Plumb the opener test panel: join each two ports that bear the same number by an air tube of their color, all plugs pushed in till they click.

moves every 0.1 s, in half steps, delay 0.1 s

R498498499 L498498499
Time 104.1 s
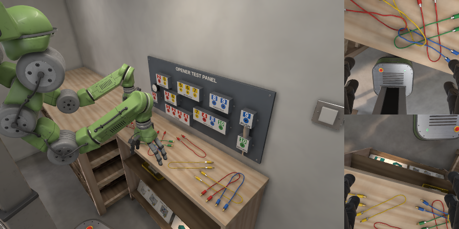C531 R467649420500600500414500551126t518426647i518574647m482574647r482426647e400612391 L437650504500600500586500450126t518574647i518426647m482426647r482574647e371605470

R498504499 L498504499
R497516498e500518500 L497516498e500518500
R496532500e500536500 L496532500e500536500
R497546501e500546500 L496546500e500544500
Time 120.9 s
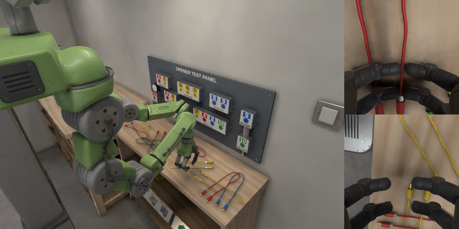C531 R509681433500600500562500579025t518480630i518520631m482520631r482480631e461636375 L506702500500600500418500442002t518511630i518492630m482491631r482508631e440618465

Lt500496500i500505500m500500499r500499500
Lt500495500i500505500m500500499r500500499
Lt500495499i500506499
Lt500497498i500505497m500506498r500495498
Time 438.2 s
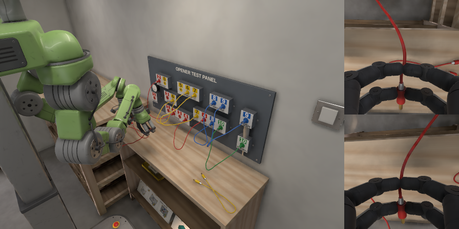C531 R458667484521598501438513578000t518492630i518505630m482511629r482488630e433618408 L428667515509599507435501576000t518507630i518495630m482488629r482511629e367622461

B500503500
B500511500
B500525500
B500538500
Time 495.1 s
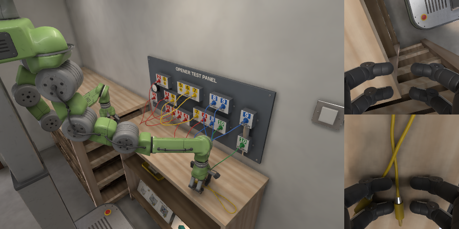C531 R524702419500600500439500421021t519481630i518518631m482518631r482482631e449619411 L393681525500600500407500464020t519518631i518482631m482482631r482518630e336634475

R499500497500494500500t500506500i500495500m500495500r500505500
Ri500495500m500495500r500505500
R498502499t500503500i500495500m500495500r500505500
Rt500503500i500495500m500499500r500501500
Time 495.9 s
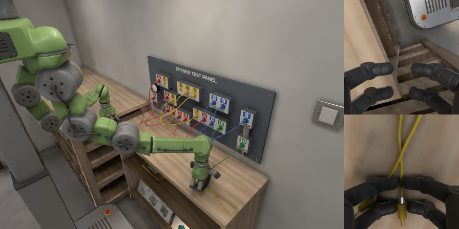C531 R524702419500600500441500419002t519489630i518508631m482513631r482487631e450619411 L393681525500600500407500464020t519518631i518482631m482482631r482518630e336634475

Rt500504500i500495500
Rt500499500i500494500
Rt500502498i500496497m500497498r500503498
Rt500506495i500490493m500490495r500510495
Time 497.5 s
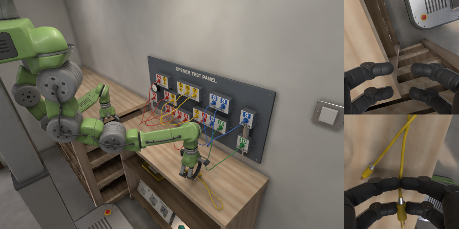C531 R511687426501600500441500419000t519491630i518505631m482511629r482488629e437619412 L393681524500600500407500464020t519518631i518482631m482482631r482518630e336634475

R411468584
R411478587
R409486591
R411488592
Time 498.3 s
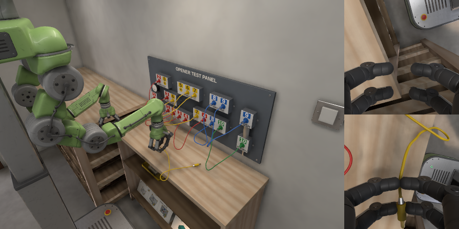C531 R473677465501600499441500419000t519491630i518505631m482511629r482488629e416619414 L393681525500600500407500464020t519518631i518482631m482482631r482518630e336634475

R417464593502504501500
R419456589502518501500
R420450588502538501500
R422440584502560501500
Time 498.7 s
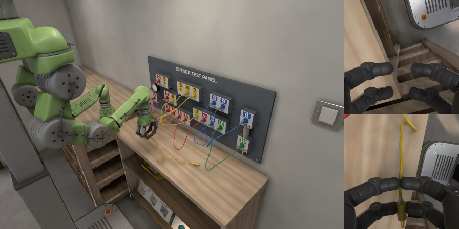C531 R456669484501600499434500425000t519491630i518505631m482511629r482488629e416618418 L393681525500600500407500464020t519518631i518482631m482482631r482518630e336634475

R427430580503574502500
R436420576511580502500
R445414574519582500500
R454406570527582502500
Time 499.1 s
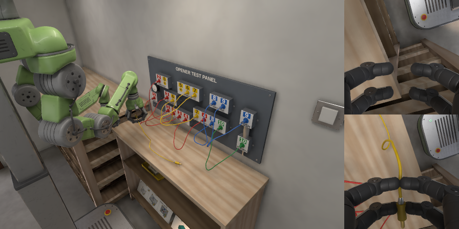C531 R441654502502600504404503471000t519491630i518505631m482511629r482488629e416615429 L393681525500600500407500464020t519518631i518482631m482482631r482518630e336634475

R463400566534582506500
R475396562538582511500
R483392560540580514500
R488386556538578518500
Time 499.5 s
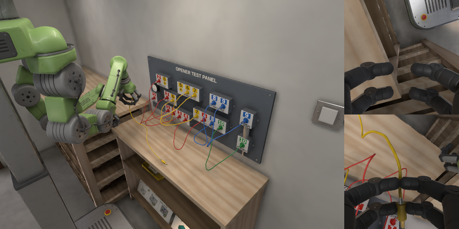C531 R435632517506596527405497532000t519491630i518505631m482511629r482488629e416614437 L393681525500600500407500464020t519518631i518482631m482482631r482518630e336634475

R488384548537576524500
R492382544537574529500
R498382543539572532500
R503386539540568535500
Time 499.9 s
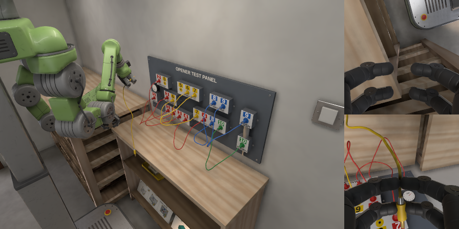C531 R433606529511587548440467573000t519491630i518505631m482511629r482488629e416610447 L393681525500600500407500464020t519518631i518482631m482482631r482518630e336634475

R504396533538560534500
R505424524527542525500
R502454513517524515500
R501478503510512506500
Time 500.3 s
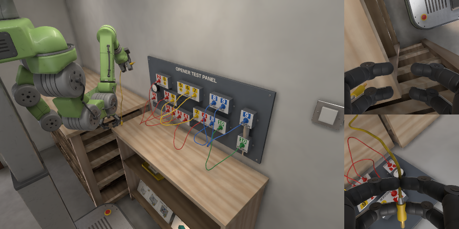C531 R434587536514577562480440578000t519491630i518505631m482511629r482488629e418606458 L393681525500600500407500464020t519518631i518482631m482482631r482518630e336634475

Re497482473
R500498496
hold
hold
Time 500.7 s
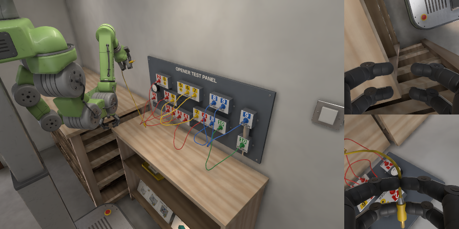C531 R434585537515575564484438576000t519491630i518505631m482511629r482488629e418606460 L393681525500600500407500464020t519518631i518482631m482482631r482518630e336634475

hold
hold
R500498496
hold
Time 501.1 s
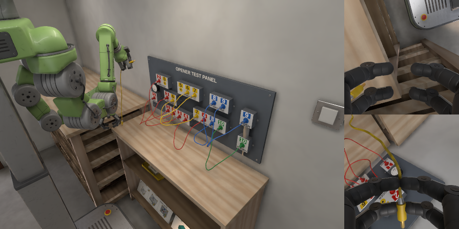C531 R434585537515575564484438576000t519491630i518505631m482511629r482488629e418606460 L393681525500600500407500464020t519518631i518482631m482482631r482518630e336634475

hold
hold
hold
hold
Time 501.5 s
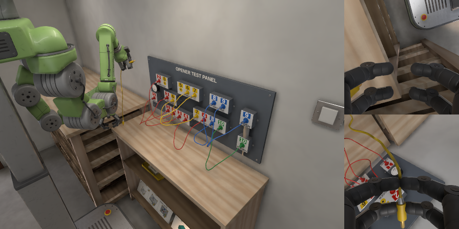C531 R434585536515575564484438576000t519491630i518505631m482511629r482488629e418606460 L393681525500600500407500464020t519518631i518482631m482482631r482518630e336634475

hold
hold
hold
hold
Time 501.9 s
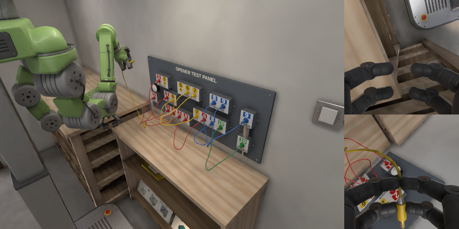C531 R434585536515575564484438576000t519491630i518505631m482511629r482488629e418606460 L393681525500600500407500464020t519518631i518482631m482482631r482518630e336634475

hold
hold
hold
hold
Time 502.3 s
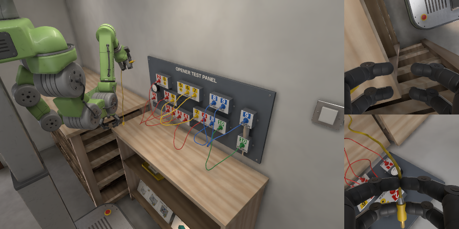C531 R434585536515575564484438576000t519491630i518505631m482511629r482488629e418606460 L393681525500600500407500464020t519518631i518482631m482482631r482518630e336634475

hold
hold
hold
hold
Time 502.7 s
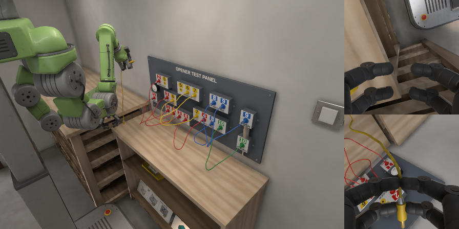C531 R434585536515575564484438576000t519491630i518505631m482511629r482488629e418606460 L393681525500600500407500464020t519518631i518482631m482482631r482518630e336634475

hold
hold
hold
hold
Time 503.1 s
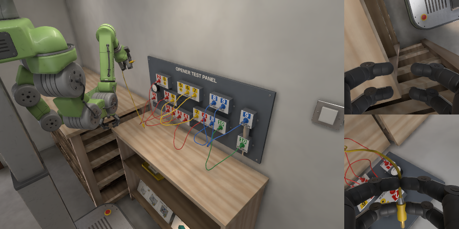C531 R434585536515575564484438576000t519491630i518505631m482511629r482488629e418606460 L393681525500600500407500464020t519518631i518482631m482482631r482518630e336634475

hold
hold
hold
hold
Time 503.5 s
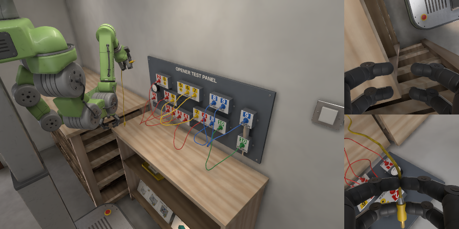C531 R434585536515575564484438576000t519491630i518505631m482511629r482488629e418606460 L393681525500600500407500464020t519518631i518482631m482482631r482518630e336634475

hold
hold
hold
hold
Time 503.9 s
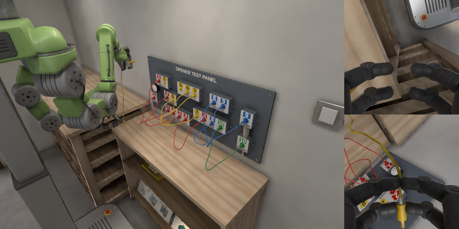C531 R434585536515575564484438576000t519491630i518505631m482511629r482488629e418606460 L393681525500600500407500464020t519518631i518482631m482482631r482518630e336634475

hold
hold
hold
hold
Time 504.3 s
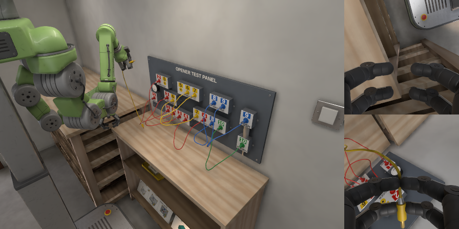C531 R434585536515575564484438576000t519491630i518505631m482511629r482488629e418606460 L393681525500600500407500464020t519518631i518482631m482482631r482518630e336634475

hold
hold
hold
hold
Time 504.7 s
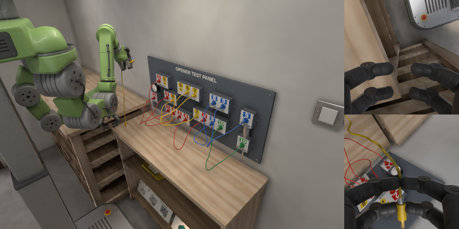C531 R434585536515575564484438576000t519491630i518505631m482511629r482488629e418606460 L393681525500600500407500464020t519518631i518482631m482482631r482518630e336634475

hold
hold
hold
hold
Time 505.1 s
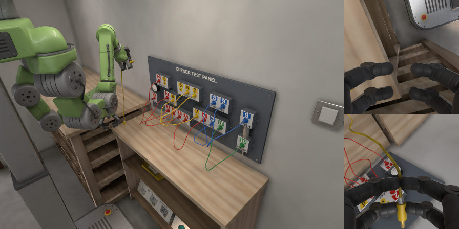C531 R434585536515575564484438576000t519491630i518505631m482511629r482488629e418606460 L393681525500600500407500464020t519518631i518482631m482482631r482518630e336634475

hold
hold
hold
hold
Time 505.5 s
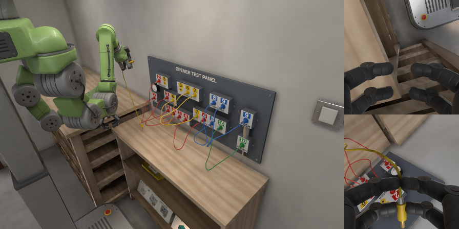C531 R434585536515575564484438576000t519491630i518505631m482511629r482488629e418606460 L393681525500600500407500464020t519518631i518482631m482482631r482518630e336634475

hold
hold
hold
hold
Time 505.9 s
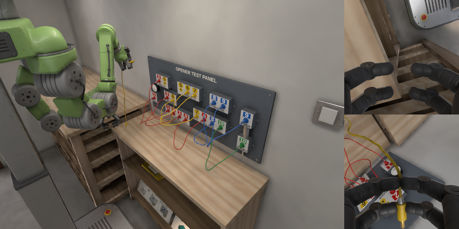C531 R434585536515575564484438576000t519491630i518505631m482511629r482488629e418606460 L393681525500600500407500464020t519518631i518482631m482482631r482518630e336634475

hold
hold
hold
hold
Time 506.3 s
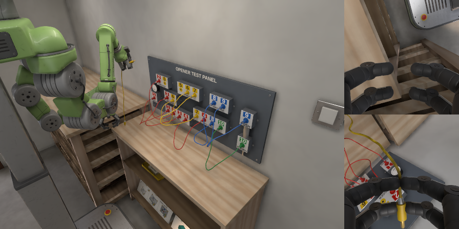C531 R434585536515575564484438576000t519491630i518505631m482511629r482488629e418606460 L393681525500600500407500464020t519518631i518482631m482482631r482518630e336634475

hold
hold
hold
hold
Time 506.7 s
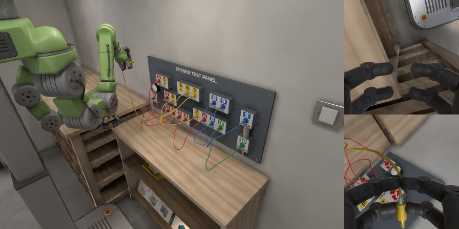C531 R434585536515575564484438576000t519491630i518505631m482511629r482488629e418606460 L393681525500600500407500464020t519518631i518482631m482482631r482518630e336634475

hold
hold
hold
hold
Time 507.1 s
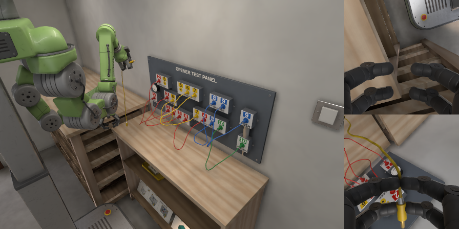C531 R434585536515575564484438576000t519491630i518505631m482511629r482488629e418606460 L393681525500600500407500464020t519518631i518482631m482482631r482518630e336634475

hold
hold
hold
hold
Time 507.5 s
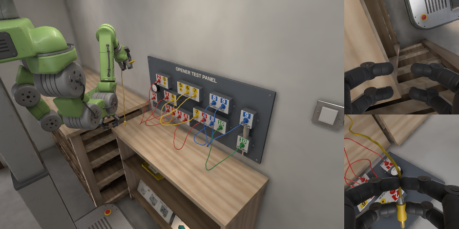C531 R434585536515575564484438576000t519491630i518505631m482511629r482488629e418606460 L393681525500600500407500464020t519518631i518482631m482482631r482518630e336634475

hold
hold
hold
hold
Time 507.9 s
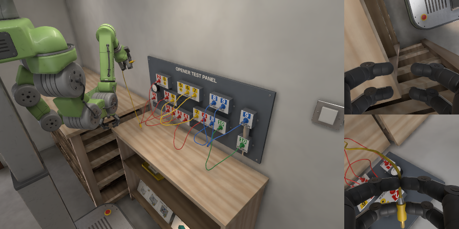C531 R434585536515575564484438576000t519491630i518505631m482511629r482488629e418606460 L393681525500600500407500464020t519518631i518482631m482482631r482518630e336634475

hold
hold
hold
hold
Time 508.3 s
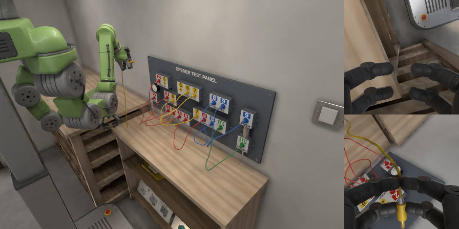C531 R434585536515575564484438576000t519491630i518505631m482511629r482488629e418606460 L393681525500600500407500464020t519518631i518482631m482482631r482518630e336634475

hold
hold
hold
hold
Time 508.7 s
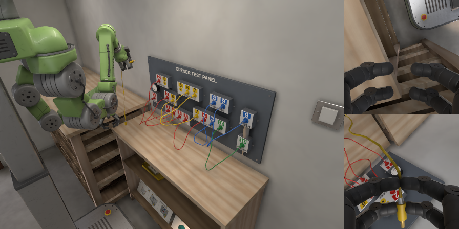C531 R434585536515575564484438576000t519491630i518505631m482511629r482488629e418606460 L393681525500600500407500464020t519518631i518482631m482482631r482518630e336634475

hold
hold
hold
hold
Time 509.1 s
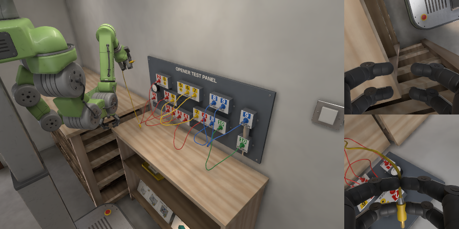C531 R434585536515575564484438576000t519491630i518505631m482511629r482488629e418606460 L393681525500600500407500464020t519518631i518482631m482482631r482518630e336634475

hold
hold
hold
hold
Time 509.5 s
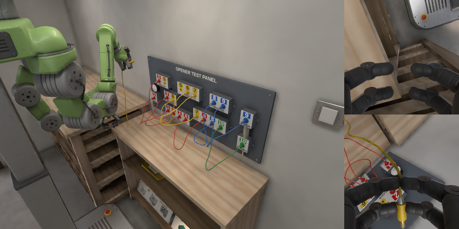C531 R434585536515575564484438576000t519491630i518505631m482511629r482488629e418606460 L393681525500600500407500464020t519518631i518482631m482482631r482518630e336634475

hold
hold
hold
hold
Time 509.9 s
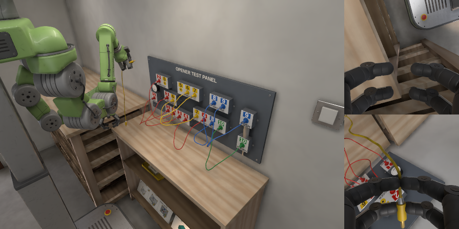C531 R434585536515575564484438576000t519491630i518505631m482511629r482488629e418606460 L393681525500600500407500464020t519518631i518482631m482482631r482518630e336634475

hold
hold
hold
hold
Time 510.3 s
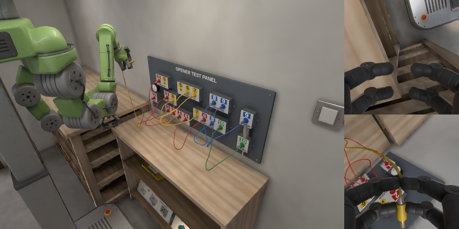C531 R434585536515575564484438576000t519491630i518505631m482511629r482488629e418606460 L393681525500600500407500464020t519518631i518482631m482482631r482518630e336634475

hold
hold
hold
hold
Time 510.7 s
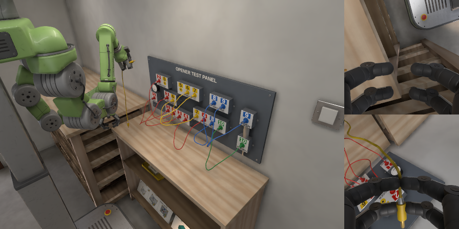C531 R434585536515575564484438576000t519491630i518505631m482511629r482488629e418606460 L393681525500600500407500464020t519518631i518482631m482482631r482518630e336634475

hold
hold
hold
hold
